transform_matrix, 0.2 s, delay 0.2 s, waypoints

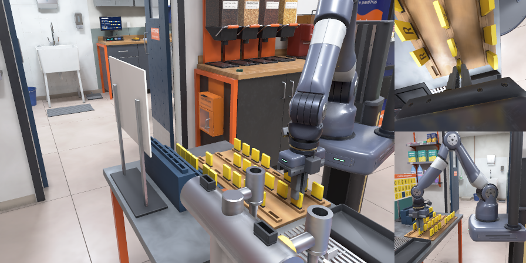R 465 101 856, 0 0 -100, -97 26 0, 7. Base. Camera 1112 414 1281, -65 -68 -35, -72 69 -1
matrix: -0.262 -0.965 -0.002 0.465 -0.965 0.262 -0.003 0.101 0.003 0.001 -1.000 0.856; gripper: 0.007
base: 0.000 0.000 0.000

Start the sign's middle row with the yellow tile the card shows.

matrix: -0.263 -0.965 -0.003 0.465 -0.965 0.263 -0.003 0.102 0.003 0.003 -1.000 0.855; gripper: 0.000
